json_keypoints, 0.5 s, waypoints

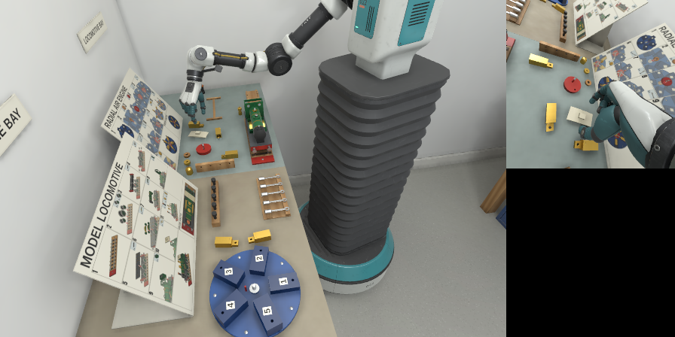R 565 -307 942, -5 -1 -100, 70 71 -4, 34, tips 15 13 124, 15 81 125, 6 44 74, -10 40 66, -21 39 60. Base. Camera 693 720 1553, -23 -70 -67, -92 37 -8
{"arm": {"points": [571.3, -305.5, 1061.9, 546.1, -325.9, 943.2, 584.2, -287.3, 940.9], "thumb": [14.8, 13.1, 124.0], "index": [15.4, 81.0, 125.5], "middle": [6.1, 43.7, 74.0], "ring": [-9.9, 40.1, 65.9], "little": [-21.4, 39.1, 59.6]}, "base": [0.0, 0.0, 0.000]}

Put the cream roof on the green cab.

{"arm": {"points": [586.3, -306.7, 1016.0, 571.3, -329.1, 896.0, 602.2, -284.1, 896.1], "thumb": [14.8, 12.3, 124.1], "index": [15.3, 81.5, 125.5], "middle": [6.1, 43.8, 74.2], "ring": [-9.9, 40.2, 66.0], "little": [-21.2, 39.1, 59.8]}, "base": [0.8, 0.4, -0.001]}
